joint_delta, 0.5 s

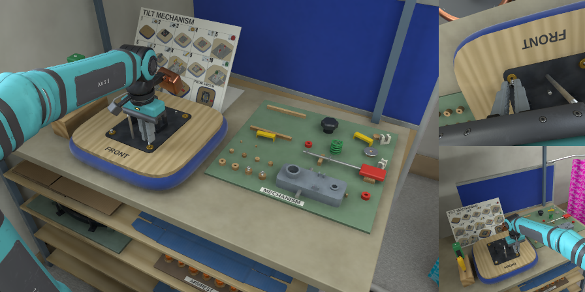R joints 32 -12 118 0 74 13, 452 -240 100, 0 0 -100, 70 72 0, 10. Base. Camera -415 -235 739, 76 -18 -63, -25 -97 -1

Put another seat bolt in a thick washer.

R500504515500481500498 B500500500
